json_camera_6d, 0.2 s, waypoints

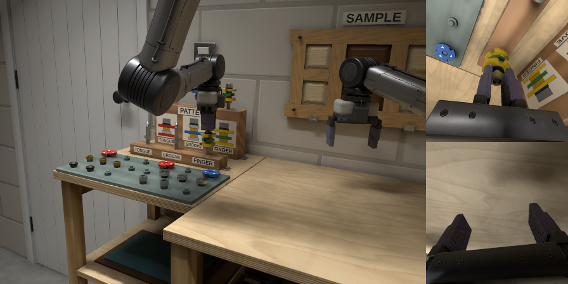R 352 -1 880, -3 97 24, 100 5 -7, 94. L -14 -50 1041, -2 97 24, 15 -23 96, 18. Base. Camera 325, 3 -97 -24
{"right": {"position": [0.352, -0.001, 0.880], "rotation": [0.080, -0.233, 0.969, 0.996, 0.047, -0.071], "gripper": 0.094}, "left": {"position": [-0.014, -0.050, 1.041], "rotation": [-0.988, -0.059, 0.141, 0.151, -0.229, 0.962], "gripper": 0.018}, "base": [0.000, 0.000, 0.000]}

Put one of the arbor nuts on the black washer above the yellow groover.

{"right": {"position": [0.352, -0.002, 0.880], "rotation": [0.080, -0.233, 0.969, 0.996, 0.047, -0.071], "gripper": 0.094}, "left": {"position": [-0.014, -0.049, 1.041], "rotation": [-0.812, -0.156, 0.563, 0.583, -0.175, 0.793], "gripper": 0.010}, "base": [0.000, 0.000, 0.000]}
